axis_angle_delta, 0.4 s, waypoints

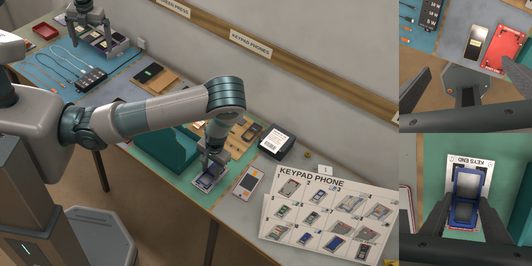R 226 -605 35, 0 0 -100, 49 87 0, 48. L 518 -67 348, 0 0 -100, 0 -100 0, 128. Base. Camera -593 -632 1279, 63 7 -77, 16 -99 5

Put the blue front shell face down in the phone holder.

right position: 0.0 0.0 -0.4; rotation: 0.20 0.48 0.85 0.5; gripper: 4.6
left position: 0.0 0.0 0.0; rotation: -0.76 -0.64 -0.08 0.1
base: 0.0 0.0 0.0
